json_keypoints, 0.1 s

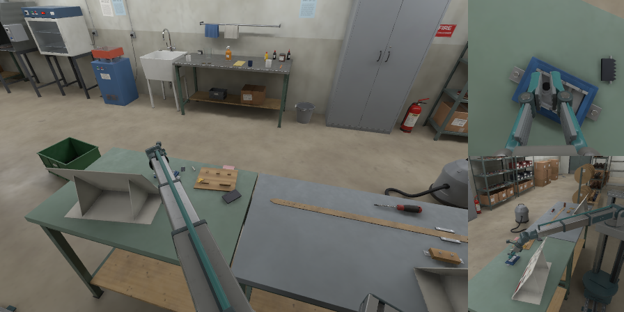R 932 -499 903, 43 -39 -81, -67 -74 0, 10. Base. Camera 6 99 1716, 48 -66 -58, -81 -58 0
{"arm": {"points": [880.0, -451.9, 1000.8, 941.8, -487.3, 903.0, 921.5, -509.7, 903.0]}, "base": [0.0, 0.0, 0.000]}

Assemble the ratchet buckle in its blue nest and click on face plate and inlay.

{"arm": {"points": [877.4, -447.8, 992.2, 937.6, -484.5, 894.2, 919.0, -504.8, 894.2]}, "base": [0.1, 0.0, 0.000]}
